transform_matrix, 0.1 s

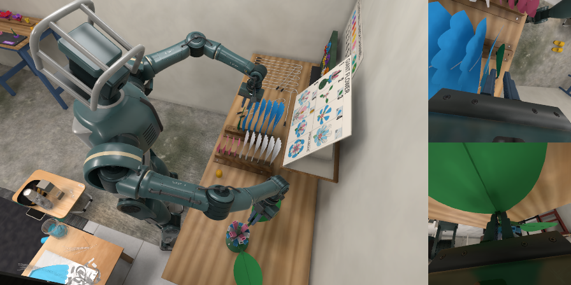R 480 -294 877, -48 -32 -81, 58 -82 -1, 9. L 543 232 1018, -18 9 -98, -89 41 20, 17. Base. Camera 317 -602 1877, 4 59 -81, 99 -11 -3
right matrix: 0.662 0.576 -0.480 0.480 0.476 -0.817 -0.325 -0.294 -0.579 -0.013 -0.815 0.877; gripper: 0.009
left matrix: -0.419 -0.890 -0.177 0.543 -0.908 0.410 0.086 0.232 -0.004 0.197 -0.980 1.018; gripper: 0.017
base: 0.000 0.000 0.000

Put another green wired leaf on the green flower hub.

right matrix: 0.662 0.575 -0.480 0.476 0.475 -0.818 -0.325 -0.298 -0.579 -0.013 -0.815 0.876; gripper: 0.000
left matrix: -0.420 -0.890 -0.178 0.542 -0.908 0.411 0.086 0.233 -0.004 0.197 -0.980 1.013
